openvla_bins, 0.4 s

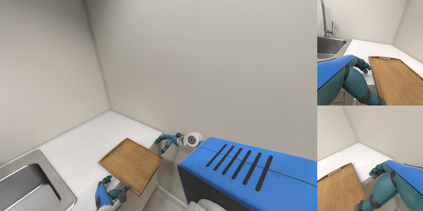R -1 251 658, -79 62 1, -22 -31 93, 84, tips 15 -3 124, 21 96 125, 4 96 125. L -185 352 495, 27 18 94, 93 19 -31, 84, tips 15 3 124, 22 -96 125, 4 -96 125. Base. Head -46 29. Camera 1494, 0 -88 -48

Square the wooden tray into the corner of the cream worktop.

137 122 129 138 152 141 225 128 128 128 128 128 128 128 128 128 112 128 147 127 156 160 224 128 128 128 128 128 128 128 128 128 128 128 128 128 128
